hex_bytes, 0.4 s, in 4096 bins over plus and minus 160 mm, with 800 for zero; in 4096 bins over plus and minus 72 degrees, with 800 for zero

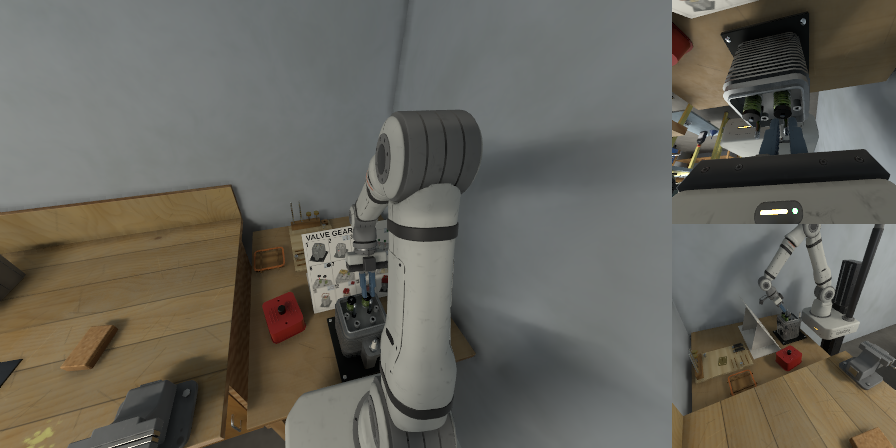R 94 571 374, 8 83 -55, 99 1 15, 13. Base. Camera 785, 0 64 77, 100 0 0

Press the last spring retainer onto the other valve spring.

832800848800800800E2A800800800
